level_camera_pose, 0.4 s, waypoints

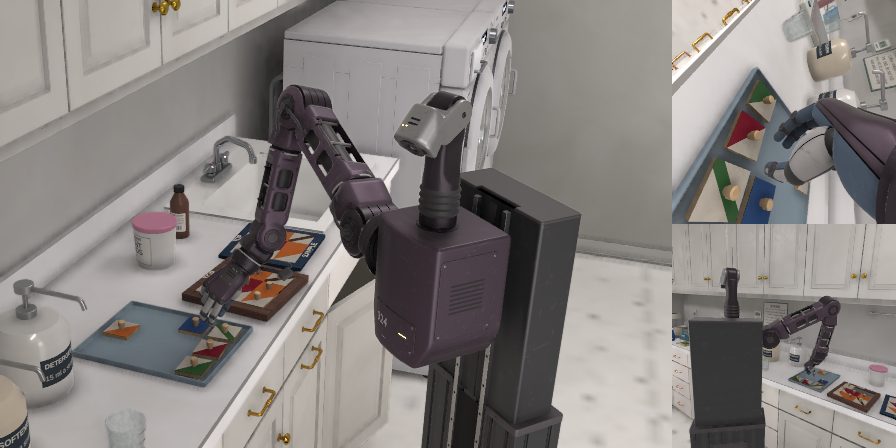R -208 935 1656, -34 92 21, -53 0 -85, 25, tips 13 20 105, 20 57 105, 5 58 105, -8 34 55, -18 33 50. Base. Camera 1865, 2 40 92, 100 -4 0
R448734664466592521447500415025t500500500i500500500m500500500r500500500l500500500 B500500500

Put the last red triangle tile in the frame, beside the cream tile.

R447738658465592520451500413025
